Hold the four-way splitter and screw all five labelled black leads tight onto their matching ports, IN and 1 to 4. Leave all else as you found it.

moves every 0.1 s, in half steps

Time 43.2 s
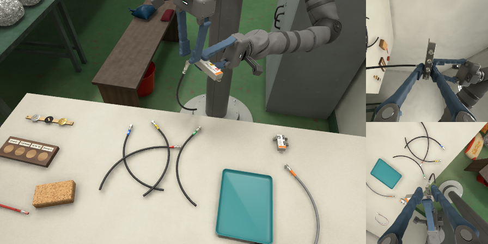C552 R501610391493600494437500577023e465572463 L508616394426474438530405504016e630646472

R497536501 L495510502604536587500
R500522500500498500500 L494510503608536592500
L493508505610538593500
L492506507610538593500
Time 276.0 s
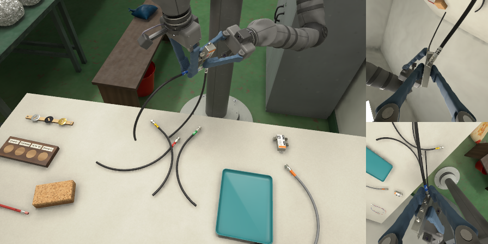C552 R501623392513598511436500576010e469582462 L509614394424487436555539427016e623654478

hold
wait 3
L500500500498500499500
L497498505486498488500
L495496509472494476500
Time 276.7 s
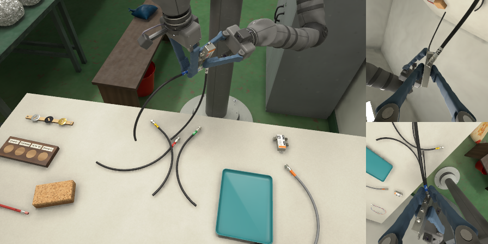C552 R501623392513598511436500576010e469582462 L509613395424487436557536426016e624654478

L491494513459492465500
L488494514453492460500e516480481
L487496516450492458500e518476478
L488498514451492459500e518476478
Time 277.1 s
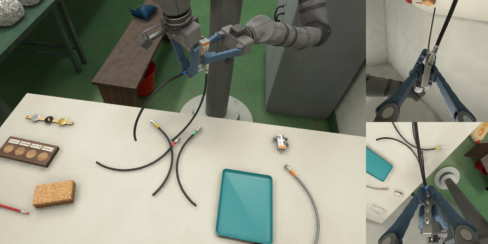C552 R501623392513598511436500576010e469582462 L507613397425487436564505424016e625652476

R500500500 L492500512464494470500e512484486
Le507490490
hold
hold
